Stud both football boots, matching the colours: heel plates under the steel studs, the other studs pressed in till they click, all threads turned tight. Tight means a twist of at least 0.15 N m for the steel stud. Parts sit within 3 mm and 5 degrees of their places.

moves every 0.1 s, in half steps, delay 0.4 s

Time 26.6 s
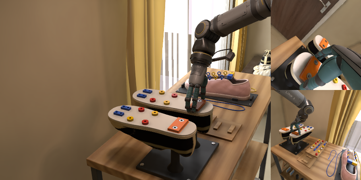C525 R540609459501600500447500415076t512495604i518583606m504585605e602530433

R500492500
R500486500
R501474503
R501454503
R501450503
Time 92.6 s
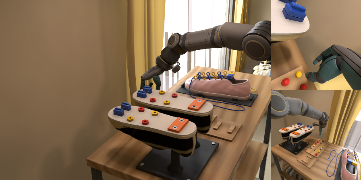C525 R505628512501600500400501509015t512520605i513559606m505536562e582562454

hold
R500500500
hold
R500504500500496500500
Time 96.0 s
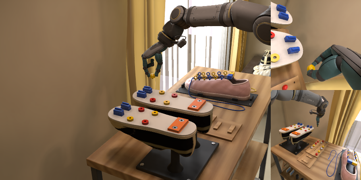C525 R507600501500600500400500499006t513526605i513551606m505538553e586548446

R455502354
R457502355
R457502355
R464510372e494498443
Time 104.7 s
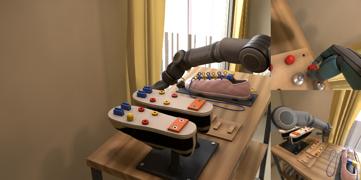C525 R511644521500600500401500514007t513525605i513554606m505536562e583574461

R500496500t502522492i503480492m500500497
R500492500m500500497
R500484500t502515495i501486495
R501474498t507511497m500500497
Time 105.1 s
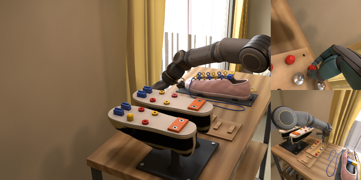C525 R511644521500600500401500514006t513525604i513551605m505536561e583574461

R501448494t511506499i491492497
R503420486i497490496m500500497
R504392471i500491497
R507374456t502511497m500500498
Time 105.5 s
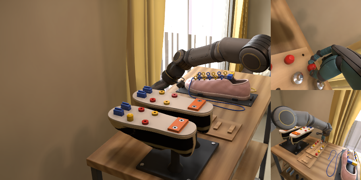C525 R511643521500600500401500514000t507530603i524548605m505536558e583573461

R507364445
R507360440t498511497m500501499e515408438
R503364434t498512497i501490497e517416434
R499372425t498514496i502488496m500501499
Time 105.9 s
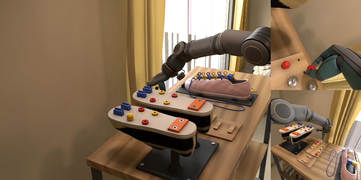C525 R511633519500600500401500514006t517525605i513551605m505536555e584566459

R490400404t499516495i502485495
R478432384t500517494i503484494
R467464367
R458484358t500519493i503481493
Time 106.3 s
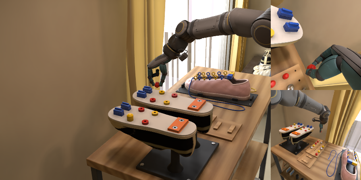C525 R512612511500600500401499514006t516526605i513552605m505537553e586551450

R456496357t500520492i503479491
R454502356
R456502357
R458506362t504519493i494479490
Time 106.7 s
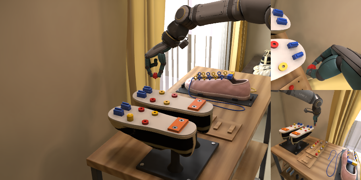C525 R509599494500600500401499514006t516527605i513552606m505538553e590540438

R466520389t509511497i490486494
R476534422t506504500i490495498
R486532458t508507498i497491496
Rt502511497i501491497
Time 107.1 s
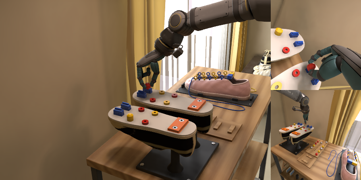C525 R502598471500600500401500514000t509530603i526548605m505538553e592535427

R498508495t499511497
hold
Rt499510497
hold
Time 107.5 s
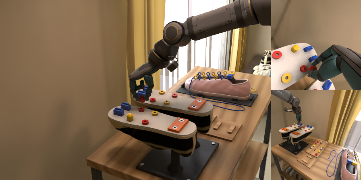C525 R498602456500600500401500514006t511525605i513551605m505538553e591535421

R500500500
R498500495e496502491
R498504492
R498506495
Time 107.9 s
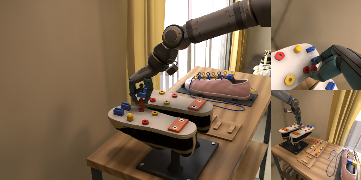C525 R497603455500600500401500514006t508526604i514551605m505538553e591535421

R499510497
R502510501
R502512501
R502512501
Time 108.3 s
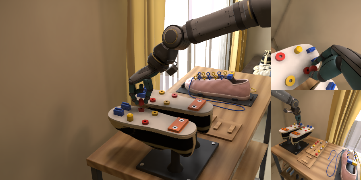C525 R497604455500600500401500514005t506526604i514551605m505538553e591535420

hold
hold
R499502502
hold
